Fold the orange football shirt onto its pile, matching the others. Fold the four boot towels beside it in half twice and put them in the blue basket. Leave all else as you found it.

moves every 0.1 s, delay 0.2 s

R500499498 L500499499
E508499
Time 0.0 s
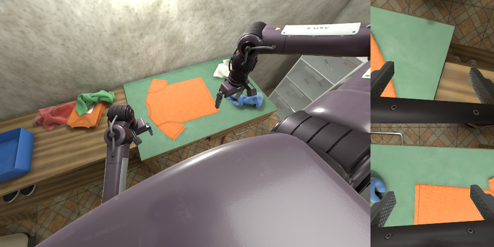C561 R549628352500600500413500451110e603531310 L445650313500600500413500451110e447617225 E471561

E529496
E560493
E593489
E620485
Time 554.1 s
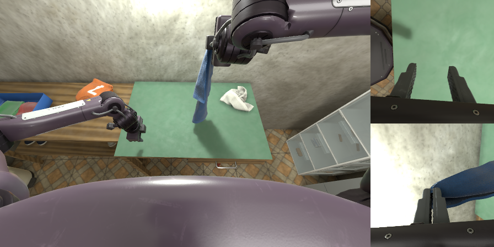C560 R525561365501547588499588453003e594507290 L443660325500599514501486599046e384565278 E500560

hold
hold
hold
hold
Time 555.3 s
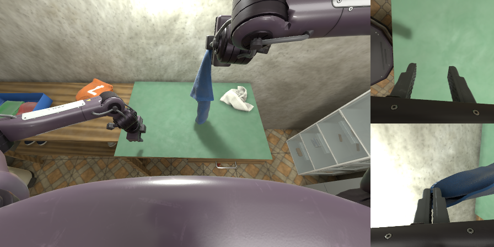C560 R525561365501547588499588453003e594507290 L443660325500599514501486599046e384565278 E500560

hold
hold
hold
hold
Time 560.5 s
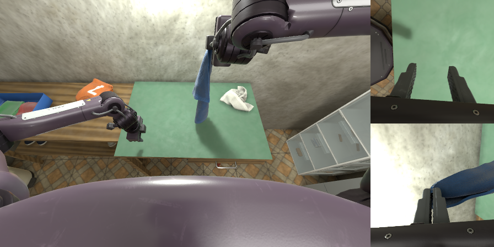C560 R525561365501547588499588453003e594507290 L443660325500599514501486599046e384565278 E500560

hold
R500499499500501501500 L503498501502498499500
R500500499499502503500 L505497504504495498500
R500501499498502504500 L505496505505494497500
R500500499498502505500 L506495505505494497500
R500500499498503505500 L507495505506493497500
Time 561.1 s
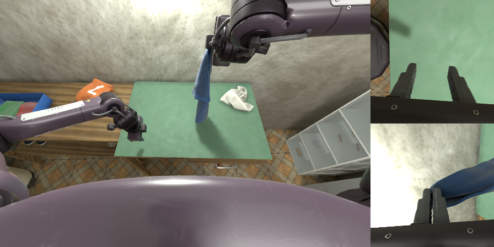C560 R524561365501549587495587452003e593507290 L444660326501598518494482598046e384565277 E500560

R500501500498504506500 L508495506507493497500
R500501500498504506500e498499501 L508495507507492496500
R500500499497504506500e498496499 L509495507507492495500
R499500499497504507500e497495498 L509494506507492495500
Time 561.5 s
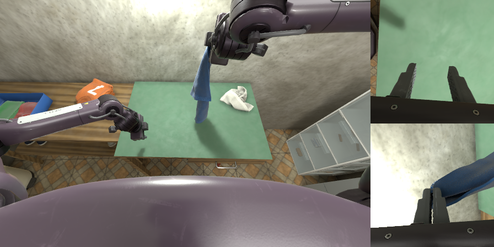C560 R524562366501552585484584449003e593507290 L448657330504596529481472594046e383565275 E500560

R499501500497504508500 L510493506507492495500
R500501500497505508500e498499501 L511493506508491494500
R500501500497505508500 L512493506508491493500
R499501500497505507500 L513492506508491493500
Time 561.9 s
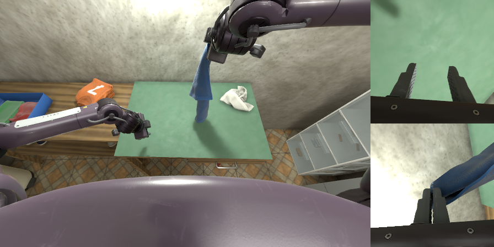C560 R524563366501556583472580447003e592505290 L451655333507592539468465588046e382566273 E500560

R500501500497505508500 L513492506508491493500
R499501499496506508500 L514492505509492493500
R500502499496506508500 L514492504509492493482
R500502500496506508500 L515492503508492492500
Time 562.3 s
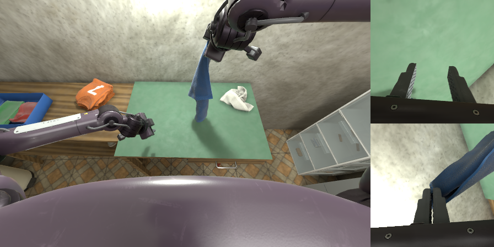C560 R523564367501561579457572445003e591506291 L458652336511584553451458576046e381568271 E500560

R500501500497506508500e496496500 L516491503509492491500
R499501500497506508500e493491498 L516491502509492491500
R499501500496507508500 L516491501509492491500
R499501500496507508500 L517491501509492491500
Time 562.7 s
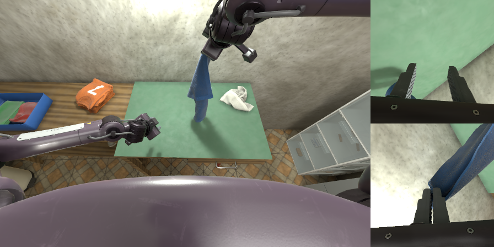C560 R522565367501565576444563446003e590505291 L464648338514575565436457564029e381570269 E500560

R500502500496507508500 L517490501509493491500
R500502500496507508500 L518490501509493490500
R499502500497507507500 L519490500509493490500e511509512
R499501500497507507500 L518489500509494490500
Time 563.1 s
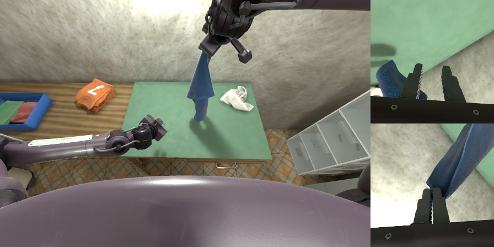C560 R522566368501569572433554449003e589506292 L471645338516565574425459552028e384574271 E500560

R500501500496507507500 L518489500509494490500
R500501500496507507500 L518490499508494490500
R499501500497506507500e496500502 L518490498508495490500
R499501500497506506500e494495500 L518489498508496490500
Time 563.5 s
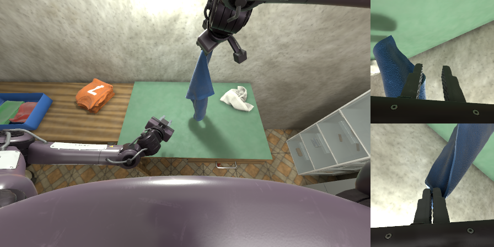C560 R521567369501574567422542454003e588507293 L480640338518552584414467539028e391580276 E500560

R499501499497507506500e493493499 L518489498508496491500
R499501499497507506500 L518490497508496491500
R499501500497506506500 L518490496508496491500
R500501500497506505500 L517490496507497491500e518522494
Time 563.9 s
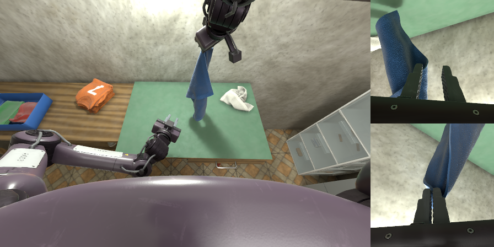C560 R521567369501577564415534460003e586504293 L487636338520540589409474532028e401588280 E500560

R500501500497506505500 L516490497506497492500e514522487
R499501499498506505500 L515491496506497492500e514521486
R499500499498506504500 L515492496506498492500e514519487
R499500499498505504500 L514493496506499493500e512517486
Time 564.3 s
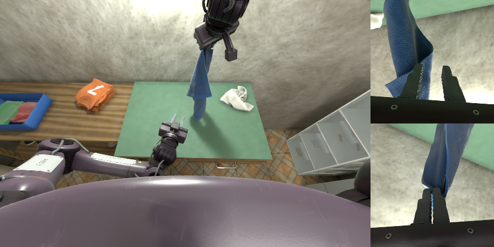C560 R520568370500579561409526467003e585505294 L494633337520529594405484526028e408597275 E500560

R499500500498505504500 L513492496505499494500e511515487
R500501500498504503500 L512493496505499494500e511512489
R499501499498504502500 L510494496504499495500e510509492
L506496497502500497500e506505496
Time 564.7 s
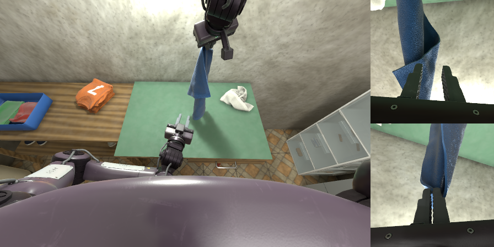C560 R520569370501581558406520473003e584506295 L500630336521520596403491523028e413604270 E500560

R500499498500501501500 L502498498501500499500
R500498499
hold
hold
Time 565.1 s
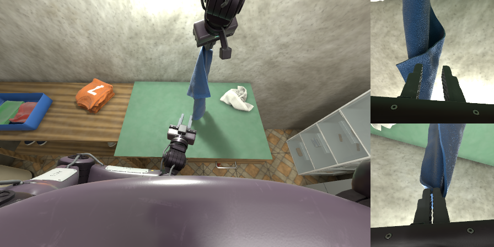C560 R520569370501582557405519475003e583506295 L501629335521517596403493522028e415606268 E500560

hold
L499500499
R499499498
hold
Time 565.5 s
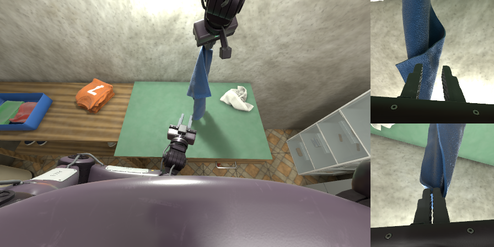C560 R520569370501582557405519475003e583506295 L501629335521517596403493522028e415606268 E500560

hold
hold
hold
hold
hold
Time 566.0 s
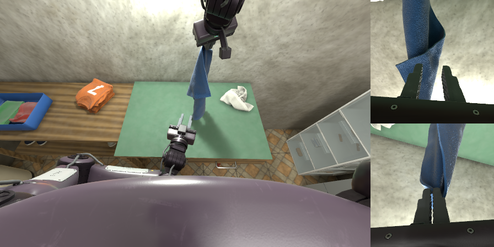C560 R520569370501582557405519475003e583506295 L501629335521517596403493522028e415606268 E500560

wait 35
R499499498500501500500e494496500
R499499498499503499500e490492500
R499499498499504499500e488492500
R499499499499505499500
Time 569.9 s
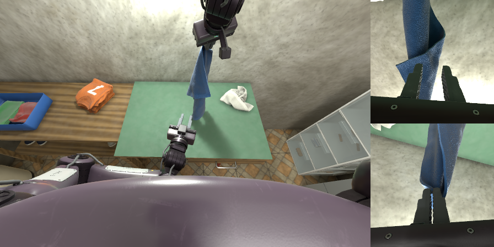C560 R519569370502582557405519476003e581504295 L501629335521517596403493522028e415606268 E500560

R499500498498505499500e485494501
R499499498498505499500
R499498498499506498500e483492500
R499499498498506498500 L500499499
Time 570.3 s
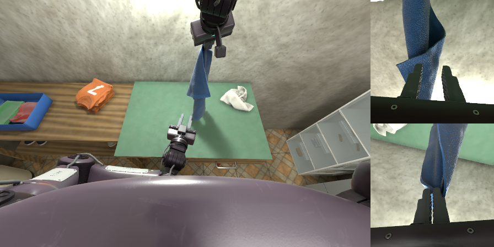C560 R519569370507584554404520482003e576501295 L501629335521517596403493522028e415606268 E500560

R499499498498506498500e481494501
R499500498498507498500
R499499499499507498500e479494500
R499499498499507497500
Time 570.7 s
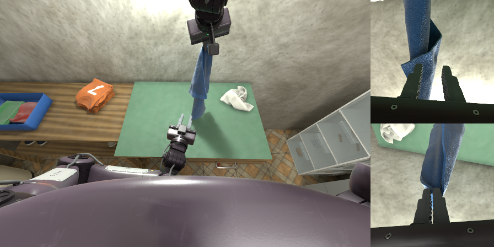C560 R519569370515585551403523490003e568498295 L501629335521517596403493522028e415606268 E500560

R499498498499507497500e478496500
R499499498498507497500
R499499498498507497500e478498499
R499500498499507497500
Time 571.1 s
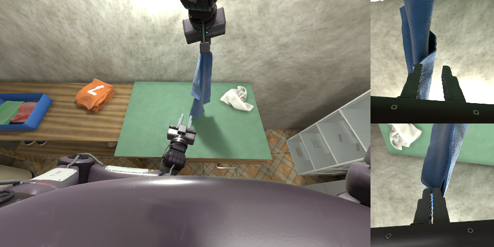C560 R518569370523585547404527499003e559496294 L501629335521517596403493522028e415606268 E500560

R499499498500507497500e478500498
R499500498499506497500
R500499498499506497500e478501498
R500499498499506497500
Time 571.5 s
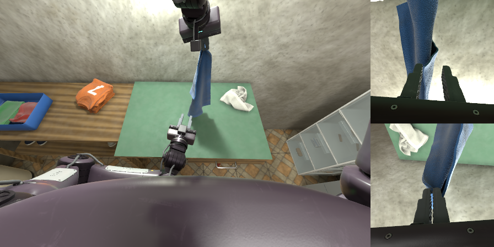C560 R517569369532585542405531509003e550495294 L501629335521517596403493522028e415606268 E500560

R499498498499506497500e478503498
R499499498500506497500
R500499498500505497500e480504498
R501500498500505497500
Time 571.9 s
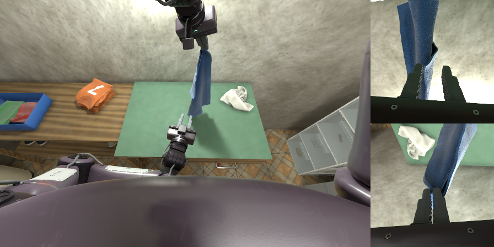C560 R517569369540584538408536517003e541496292 L501629335521517596403493522028e415606268 E500560

R500499498500505498500
R500500498500504498500
R501499498500503498500e487505499
R501499498500502498500e488504499
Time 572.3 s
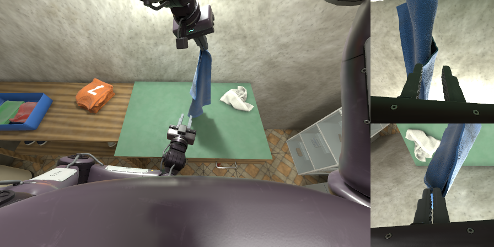C560 R516569369545582534411539523003e535498292 L501629335521517596403493522028e415606268 E500560

Re493504500
R501499498500501500500
hold
hold
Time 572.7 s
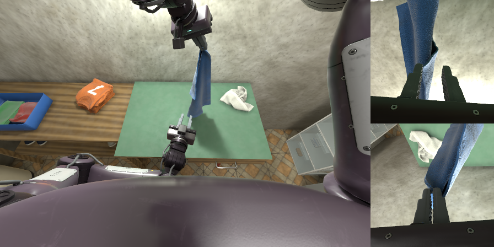C560 R516569369547582533412540525003e533498291 L501629335521517596403493522028e415606268 E500560

hold
hold
R502499498
R503499498
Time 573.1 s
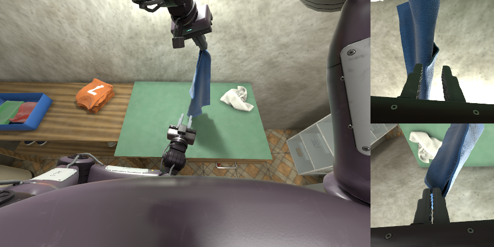C560 R516569369547582533412540525003e532498291 L501629335521517596403493522028e415606268 E500560

hold
hold
R501500498
hold
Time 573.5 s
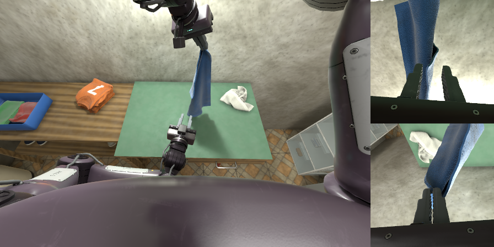C560 R517569369547582533412540525003e533498291 L501629335521517596403493522028e415606268 E500560

hold
hold
hold
hold
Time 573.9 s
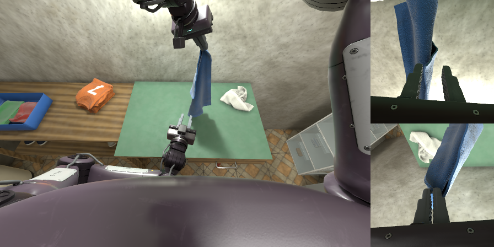C560 R517569369547582533412540525003e533498291 L501629335521517596403493522028e415606268 E500560

hold
hold
hold
hold
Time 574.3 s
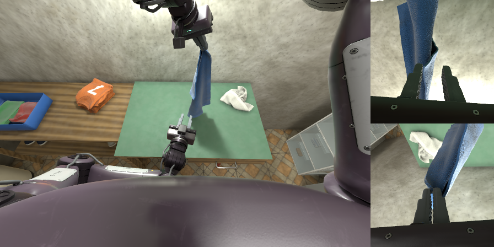C560 R517569369547582533412540525003e533498291 L501629335521517596403493522028e415606268 E500560

hold
hold
hold
hold
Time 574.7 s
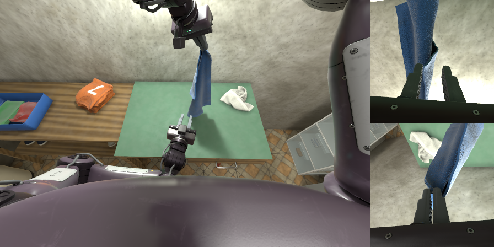C560 R517569369547582533412540525003e533498291 L501629335521517596403493522028e415606268 E500560

hold
hold
hold
hold
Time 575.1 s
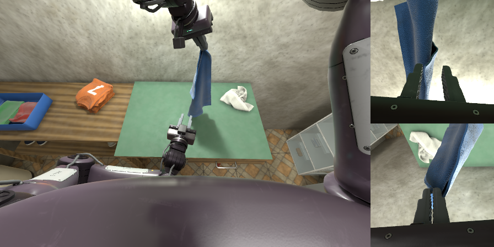C560 R517569369547582533412540525003e533498291 L501629335521517596403493522028e415606268 E500560

hold
hold
hold
hold
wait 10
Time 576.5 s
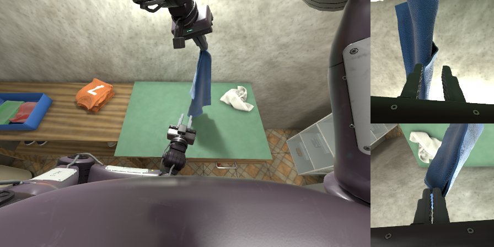C560 R517569369547582533412540525003e533498291 L501629335521517596403493522028e415606268 E500560

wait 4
L504496501499498500500
L506492504497496501500e511506497
L508490505495496501500e515509492
L509490505495495501500e519511490
L509489507495494502500e524512490
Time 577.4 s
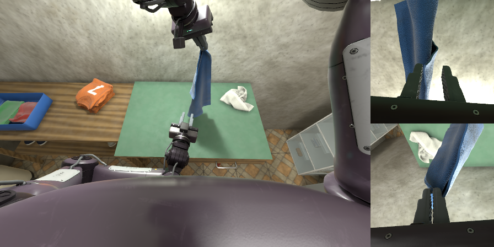C560 R517569369547582533412540525003e533498291 L504626337515522596402494517028e419608267 E500560

L509489509495494502500e527512490
L509490509495494501500e529511491
L508490510495494502500e531509491
L507491511496495502500e531506492
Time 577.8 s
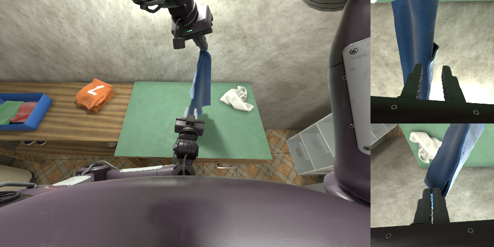C560 R517569369547582533412540525003e533498292 L507622341507529595401493510028e431613262 E500560

L507493511496496502500e529505492
L505495511497496501500e527503492
L504495511498497501500e523502494
L502496512498498501500e516500496
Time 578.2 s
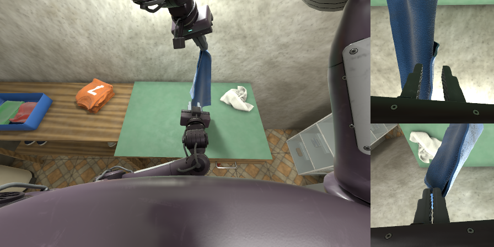C560 R517569369547582533412540525003e533498291 L510619348499536593401490503028e444616258 E500560

L500498512e511500499
L499500512e506500499
L499502512e504500499
L499502511e504499499
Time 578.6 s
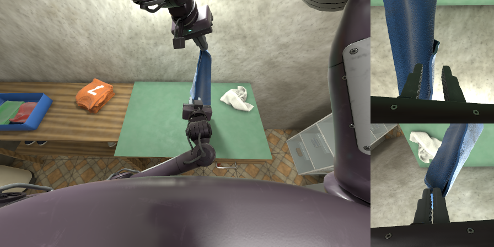C560 R517569369547582533412540525003e533498291 L510618353497537593401489502028e449616256 E500560

L499503511e503500500
L499504510
L499505509
L499505509
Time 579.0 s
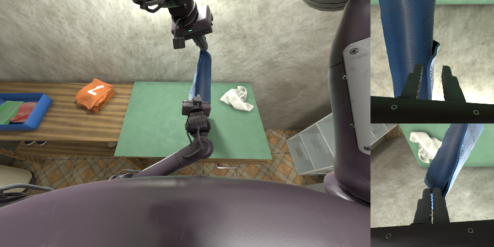C560 R517569369547582533412540525003e533498291 L509620358498537593401489502028e450616256 E500560

L499504507
L500502503
L500500500
hold
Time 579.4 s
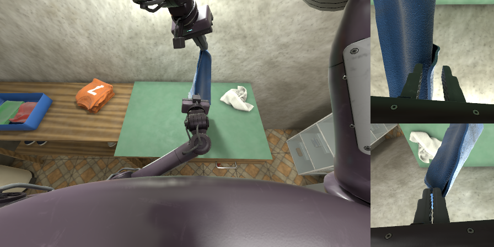C560 R517569369547582533412540525003e533498291 L509623362498537593401489502028e450616257 E500560

L500499498500500500472
hold
L500499499
hold
L500499499
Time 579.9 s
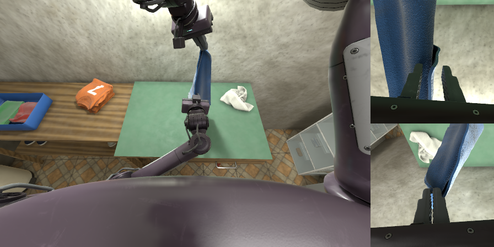C560 R517569369547582533412540525003e533498291 L509622362498537593401489502021e450616257 E500560

hold
hold
hold
hold
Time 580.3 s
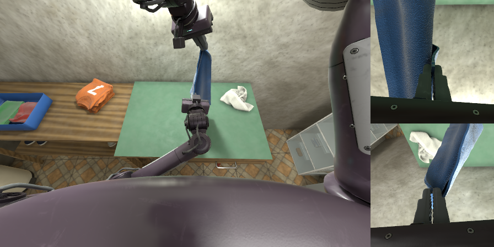C560 R517569369547582533412540525003e533498291 L509622362498537593401489502003e450616257 E500560

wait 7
R500499498500498500500 L496498499500501502500
R499500497500495499500 L491497498500502504500
R499500496500494499500 L488496498500502506500
R499500497500493499500 L487496498499502507500
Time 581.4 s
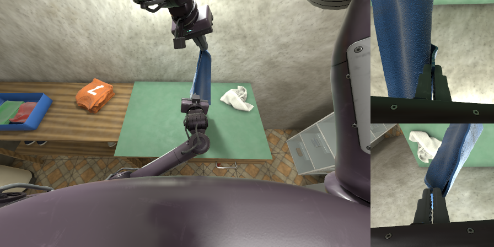C560 R516569369546582535411541522003e534497291 L507622361498537593401487503003e448616257 E500560

R499500497500492499500 L486495498499503507500
R499501497500492499500 L485495498499503507500
R498501497499491499500 L484495498499503508500
R498501496500491499500 L484495498499503508500
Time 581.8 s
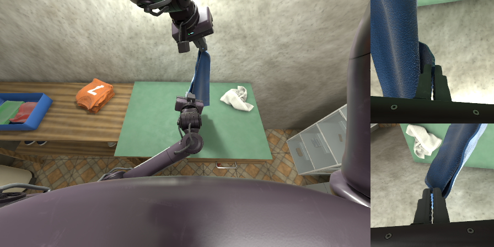C560 R516570368542581540410542510003e538495290 L500620361498539592403475508003e442616257 E500560

R498501496500490498500 L483494498499504509500
R499501496500489498500 L483493498499504509500
R498500496500489498500 L482493498499504509500
R498501496500489497500e505494496 L482492498499505510500e478495504
